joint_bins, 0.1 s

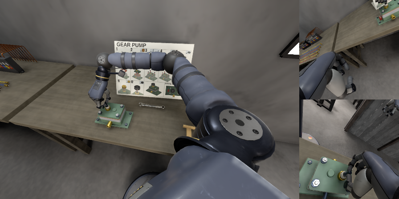R joints 86 37 -89 81 123 -75 -73, 527 -112 982, -1 0 -100, -38 93 0, 0, tips 17 35 106, 21 54 108, 6 45 63, -10 42 57, -23 42 50. L joints 87 100 -70 120 105 -68 -9, 401 400 1099, 0 0 -100, -87 50 0, 9, tips 18 -30 107, 18 -64 108, 6 -43 74, -10 -40 66, -22 -39 60. Torso joints 705. Base. Head -42 48. Camera 109 -52 1415, 50 -45 -74, -67 -74 0

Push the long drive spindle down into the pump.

127 128 128 128 128 128 127 0 128 128 128 128 128 128 128 128 128 128 128 128 128 128 128 128 128 128 128 128 128 128 24 128 128 128 128 128 128 128 128 128 128 128 128 128 128 128 128 128 128 128 128 128
